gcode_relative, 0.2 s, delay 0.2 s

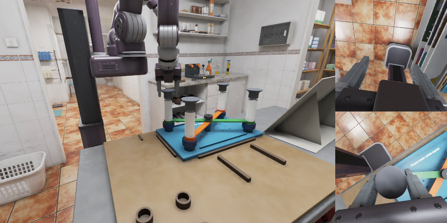R 166 -301 1055, 16 39 -90, 92 -39 0, 59. L 438 180 1137, 0 0 -100, 0 -100 0, 94. Base. Camera -108 -884 1192, 40 86 -32, 90 -43 -2

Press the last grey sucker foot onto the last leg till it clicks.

T1 G91 G1 X0.0 Y0.0 Z0.0 A0.0 B0.0 C0.0 S73.6
